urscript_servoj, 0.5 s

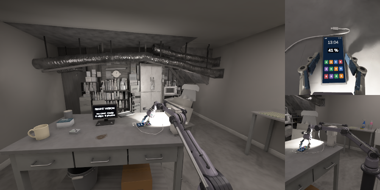R joints 43 60 91 35 93 -94, 567 -344 18, 36 45 -82, 78 -63 0, 79. Camera 54 404 465, 57 -80 -17, -82 -58 0
servoj([0.7530, 1.0545, 1.5806, 0.6148, 1.6159, -1.6324])
rq_move(66)

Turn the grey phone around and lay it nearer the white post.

servoj([0.7581, 1.0028, 1.6261, 0.6077, 1.6405, -1.6697])
